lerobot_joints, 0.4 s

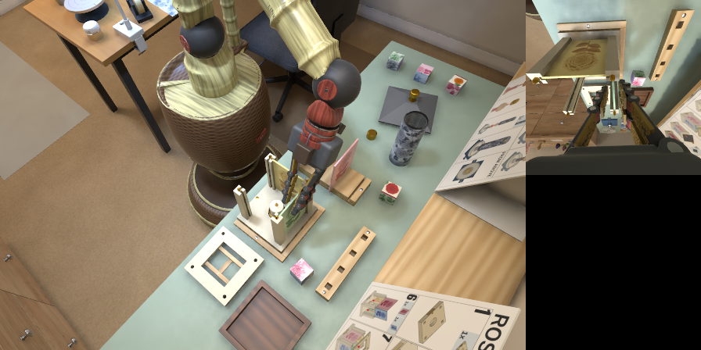R joints 19 1 33 88 -32 56 94, 531 -294 156, -5 -44 -89, 100 -10 0, 22. Torso joints 73. Camera 723 -582 848, -35 38 -86, 82 57 -9
{"j1.pos": 18.6, "j2.pos": 1.0, "j3.pos": 33.2, "j4.pos": 87.5, "j5.pos": -31.5, "j6.pos": 56.2, "j7.pos": 94.4, "grip.pos": 16, "t1.pos": 73.0}

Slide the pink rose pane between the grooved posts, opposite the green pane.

{"j1.pos": 18.7, "j2.pos": 0.7, "j3.pos": 32.6, "j4.pos": 87.2, "j5.pos": -31.0, "j6.pos": 57.2, "j7.pos": 93.5, "grip.pos": 20, "t1.pos": 73.0}
